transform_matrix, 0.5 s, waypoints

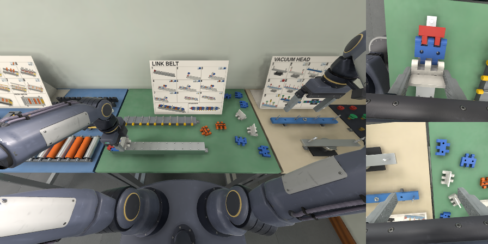R 381 -474 234, 0 0 -100, 0 100 0, 110. L 308 270 86, -1 0 -100, 100 0 -1, 55. Base. Head 0 53. Camera 46 0 591, 60 0 -80, 0 -100 0
right matrix: -1.000 0.000 -0.002 0.381 0.000 1.000 0.001 -0.474 0.002 0.001 -1.000 0.234; gripper: 0.110
left matrix: 0.002 1.000 -0.006 0.308 1.000 -0.002 -0.003 0.270 -0.003 -0.006 -1.000 0.086; gripper: 0.055
base: 0.000 0.000 0.000
head: 0.000 0.925

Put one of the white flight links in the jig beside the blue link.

right matrix: -1.000 0.000 -0.001 0.381 0.000 1.000 0.000 -0.474 0.001 0.000 -1.000 0.234
left matrix: 0.002 1.000 -0.006 0.309 1.000 -0.002 -0.003 0.270 -0.003 -0.006 -1.000 0.076; gripper: 0.044
base: 0.000 0.000 0.001
head: 0.003 0.923
